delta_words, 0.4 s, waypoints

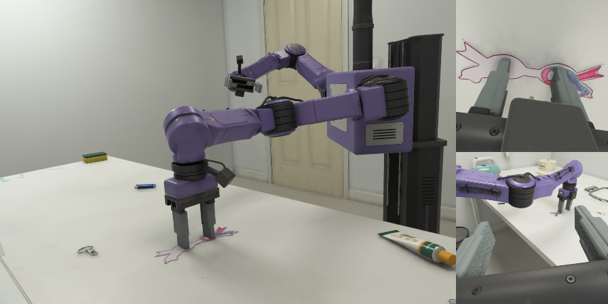R 57 17 1221, 9 8 -99, -97 -23 -11, 94. L -84 292 640, 0 100 0, 77 1 64, 50. Camera 1055, -1 20 98, 100 7 0

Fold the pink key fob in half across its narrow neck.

R right 0 L down 3 close 7
